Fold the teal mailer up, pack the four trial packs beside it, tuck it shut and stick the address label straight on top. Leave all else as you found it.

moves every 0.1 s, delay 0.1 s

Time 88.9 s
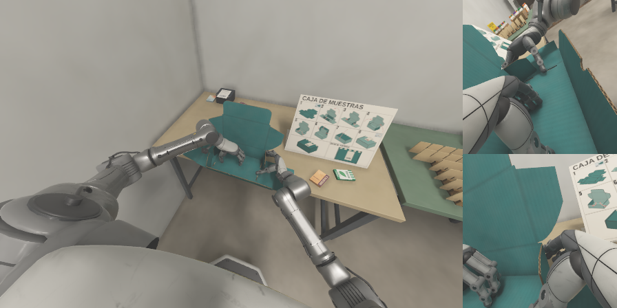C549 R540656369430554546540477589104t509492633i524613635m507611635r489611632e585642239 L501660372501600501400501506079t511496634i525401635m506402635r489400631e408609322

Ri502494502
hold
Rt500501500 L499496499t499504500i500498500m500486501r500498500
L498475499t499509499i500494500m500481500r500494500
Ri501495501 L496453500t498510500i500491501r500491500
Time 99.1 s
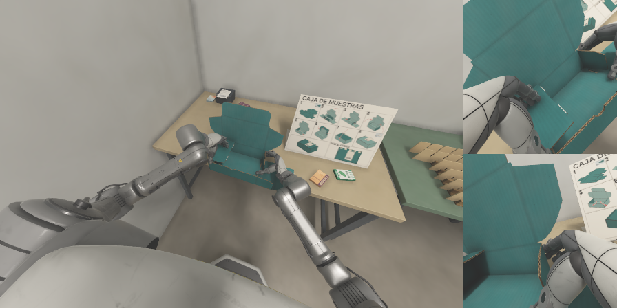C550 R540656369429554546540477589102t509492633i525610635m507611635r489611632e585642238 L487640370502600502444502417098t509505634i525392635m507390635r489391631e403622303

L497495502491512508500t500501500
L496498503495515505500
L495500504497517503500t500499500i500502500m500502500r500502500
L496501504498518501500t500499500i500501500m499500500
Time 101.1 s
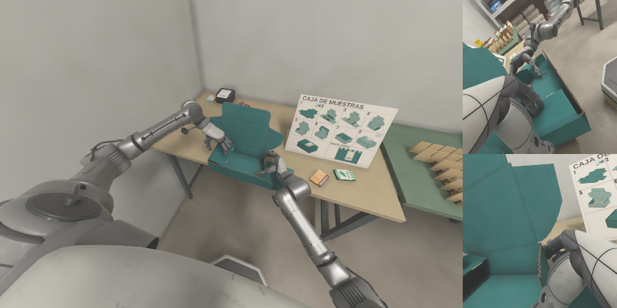C550 R540656369429554546540477589102t509492633i525610635m507611635r489611632e585642238 L484644377500600500406500533062t512488634i525409635m507412635r489410631e403600325

Ri500498501 L500515502t500497500i500502500m500499500r500502500
L498514500i500501500
L499510500t501490499i500505500m500505499r500505500
L499508500t500492500r500505500
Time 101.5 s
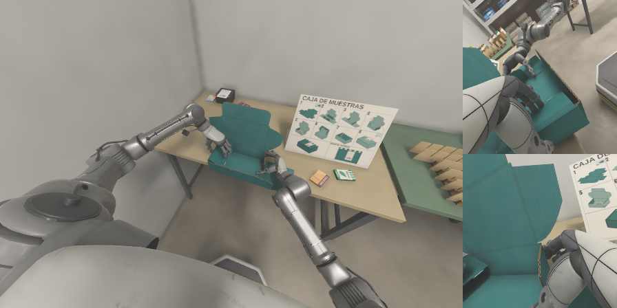C550 R540656368429554546540477589103t509492633i525612635m507611635r489611632e585642238 L484649377500600500407500536057t513484634i525411635m507411635r489412631e404601325

L499507500t500495500i500503500
Ri500496501 L499507500t499499500
L499506500t500496500i500504500m500504500r500502500
Ri500496501 L499505500t500496500m500504500r500504500
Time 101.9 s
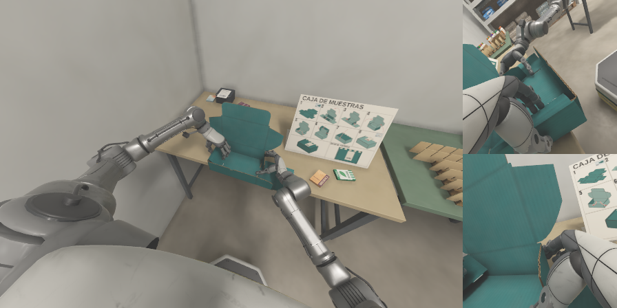C550 R540656368429554546540477589102t509492633i525610635m507611635r489611632e585642238 L483652377500600500406500535048t514479634i525415635m507414635r489416631e405602324

L499505501t500496500i500504500m500504500r500505500
L499505501t500496499i500504500m500504500r500505500
L499504500t500496499i500504500m500504500r500504500
L498503501t500497500i500504500m500504500r500501500
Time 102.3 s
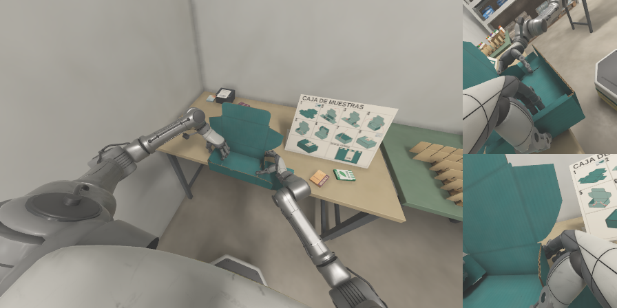C550 R540656368429554546540477589102t509492633i525610636m507611635r489611632e585642238 L483654378500600500406500535038t515474633i525419635m507419635r489422631e405603324

Ri500498501 L497502502t500497500i500503500m500503500r500501500
L497501502t500497500i500503500m500503500
L497501502t500497500i500504500m500504500
L497501502t500498500
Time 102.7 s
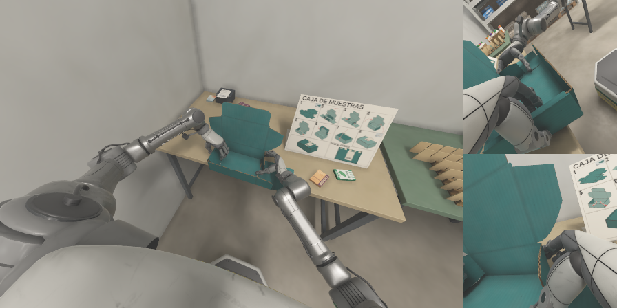C550 R540656369429554546540477589103t509492633i525611635m507611635r489611632e585642238 L482655378500600500407500536033t515470633i525421635m507421635r489422631e405603324

L497500502t500498499i499504499m499504499
Lt500497499i499505499m499504499
L499498501t500497499
L499497500t500497500m500504500r500501500
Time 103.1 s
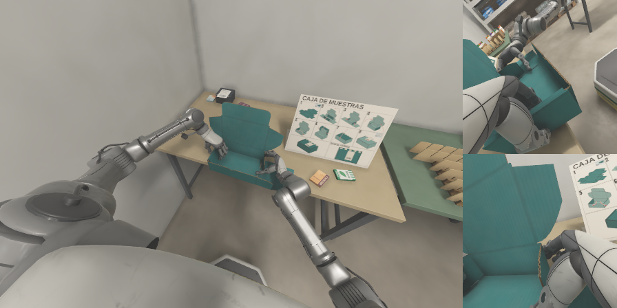C550 R540656368429554546540477589103t509492633i525611635m507611635r489611632e585642238 L481655379500600500406500535027t516467632i524424635m506424635r489423631e404603324

Ri500496501 L500497500t499497500i500504500
L500497500t499496499i500505499m500504499
Ri501496501 Lt500495499i500507499m500505499r500501500
L500497500t500494499i499507499m500506499
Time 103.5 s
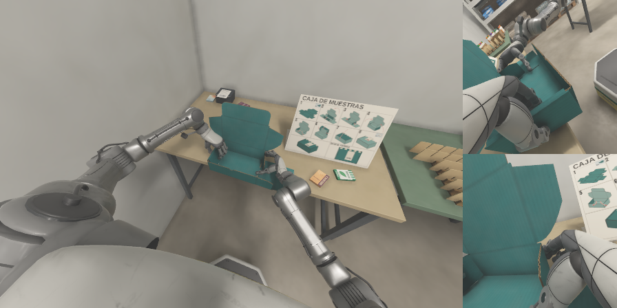C550 R540656368429554546540477589102t509492633i525610636m507611635r489611632e585642238 L481654379500600500406500535022t516464632i525426635m506426635r489424631e404602324

L500497500t500494499i499507499m500505499r500501500
L500497500t500492498i499507498m500505499r500502500
L501497500t500490497i500508498m500505499
Ri500498501 L501497499t500490497m500505499r500502500
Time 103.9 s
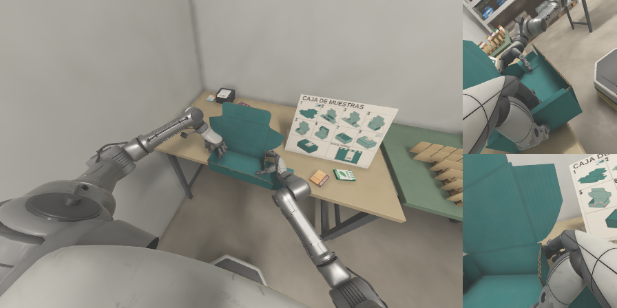C550 R540656368429554546540477589102t509492633i525610636m507611635r489611632e585642238 L481653379500600500406500535015t517461632i524431634m506430635r489426631e404602324

L501497499t500489496i500507498r500502500
Lt500487496i499507498m500505499
L501500500t500486495i499508498r500502500
Lt500485495i499508498m500505498r500502500
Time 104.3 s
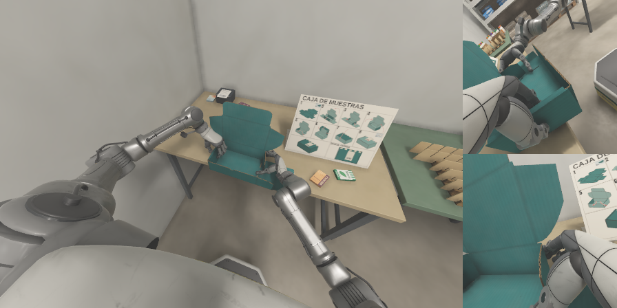C550 R540656368429554546540477589103t509492633i525612635m507611635r489611632e585642238 L481653379500600500406500535010t517459632i524433634m506433635r489428631e404602324

L502501499t500484494i499509498m500505498r500503499
L502501499t500483493m500505498
L502501499t500482493i499509497m500506498r500502500
Ri500495501 Lt501480492i499510496
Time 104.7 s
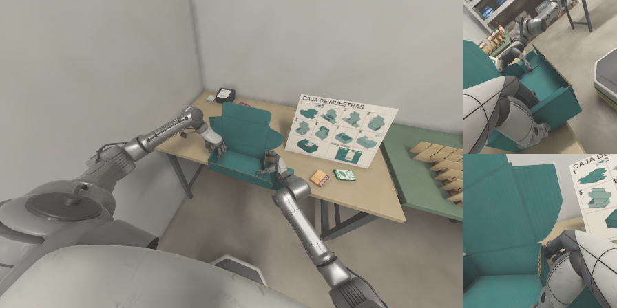C550 R540656368429554546540477589103t509492633i525611635m507611635r489611632e585642238 L481654379500600500406500535009t517459632i524434635m507434634r489431630e404602324

Lt501479491i499511496m499506498r500501500
Lt501477491m499506498r500502500
Lt501477490i499511497r500503499
Lt501476490m500506498
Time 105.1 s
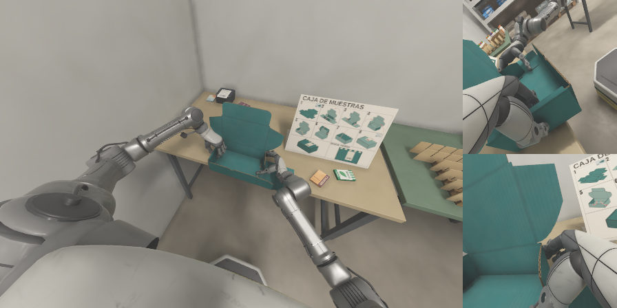C550 R540656368429554546540477589102t509492633i525609636m507611635r489611632e585642238 L480654379500600500406500535005t517457632i525436634m506436634r489433630e404602324

Ri501499501 L503500498t501475489i498512496m500507498r500502500
Lt501474488i498513495m500508497
L503499498t501472487i498514495r500501500
Ri500497501 L503498498t502471486r500503499
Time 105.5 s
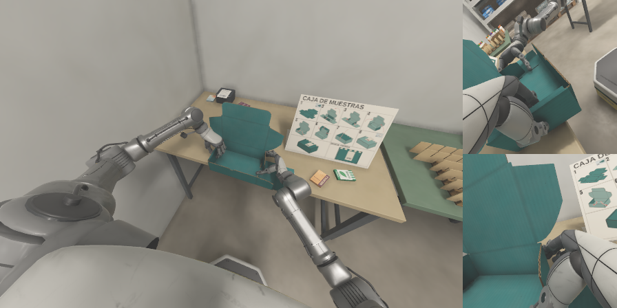C550 R540656368429554546540477589103t509492633i525611635m507611635r489611632e585642238 L480654379500600500406500535004t517457632i525437634m506437634r489435630e404602324

L503497498t502470485i498514494m500508497
L503497498t502469484i497515494
Ri500496501 L503497499t502469483
Lt502468482i497516493m499508496
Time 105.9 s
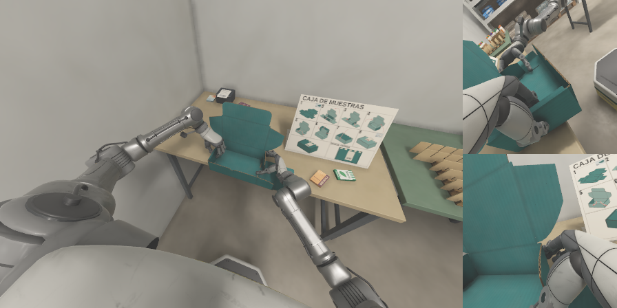C550 R540656368429554546540477589103t509492633i525611635m507611635r489611632e585642238 L480653379500600500406500535004t517457632i524437635m507437635r489436630e404602324

L503498499t502467482m499509496
Lt502466481i498517492r500502500
Lt502466482
Lt502466482
L503500498t502466482r500503499
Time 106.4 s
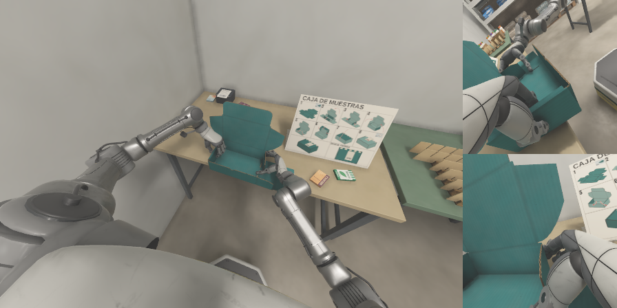C550 R540656368429554546540477589102t509492633i524610635m507611635r489611632e585642238 L480653379500600500407500535003t518457632i523437634m506437635r489436630e404602324

L504504497t502466481i499517493
Ri501498501 L505507496t501474487i499513495m500507497
L505505497t500490496i500504498m500502499r500501500
Lt500499500i499499500m500499500r500499500
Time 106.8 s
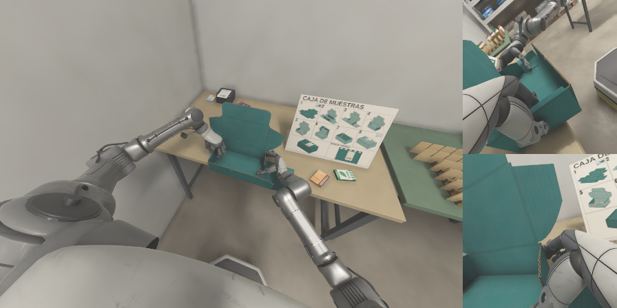C550 R540656368429554545540477589103t509492633i525612635m507611635r489611632e586642238 L481654379500600500406500535004t517458633i524438634m507438634r489437630e404602324

Lt500499499i499498500m500498500r500498500
Lt500499499r500497500
Ri500496501 Li500498500m500498500
Ri500495501 Lt500498499i500497500m500496500r500496501
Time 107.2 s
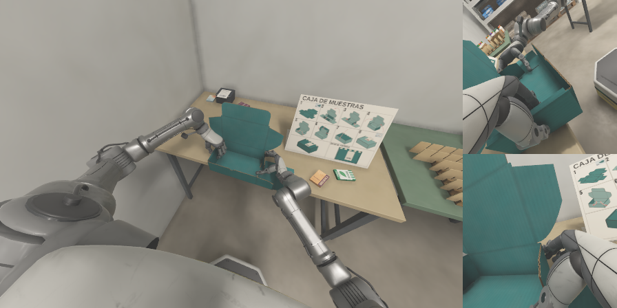C550 R540656369429554546540477589103t509492633i525611635m507611635r489611632e585642238 L481654379500600500406500535012t516463633i523435634m507435635r489435630e404603324

Lt499504500i500492501m500492501r500493501
Lt498510501i501486501m500488501r500489501
Lt497515500i501482500m500485500r500488501
Ri500499501 Lt498513500i502485499m499488499r500492500
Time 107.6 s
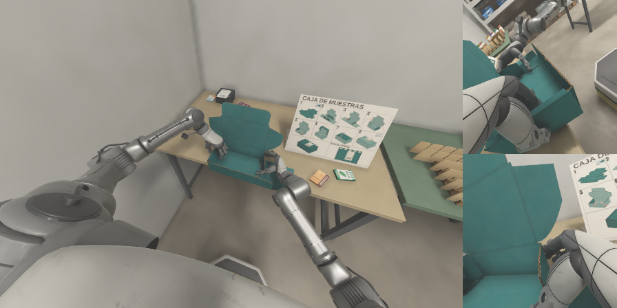C550 R540656368429554545540478589101t509492633i525609636m507611635r489611632e585642238 L482655379500600500406500535034t515472634i524421635m507422635r489424631e404603324

Lt499506500i501496500m499492499r500497500
Lt500500501i500504501m500499500
Ri500497501 Li500507501m501504501
L500499499i500505500m501506500r499501500
